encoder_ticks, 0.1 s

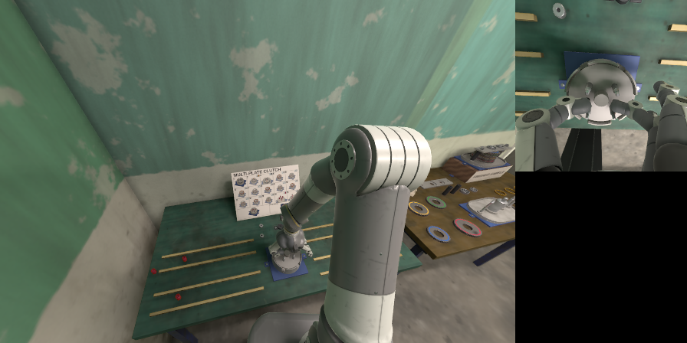R joints 6 23 13 136 -23 24 92, 424 36 80, 1 -2 -100, 23 -97 2, 30, tips 0 -28 157, 30 98 175, 0 26 159, -30 97 175. Torso joints 804. Base. Camera 26 159 864, 78 2 -63, 3 -100 0
2113,2315,2194,3599,1785,2326,3097,30,0,-28,157,30,98,175,0,26,159,-30,97,175,804,0,0,2048

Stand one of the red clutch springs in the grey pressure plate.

2109,2259,2229,3592,1806,2399,3067,32,0,-29,157,30,115,165,0,27,159,-30,115,165,803,0,0,2048
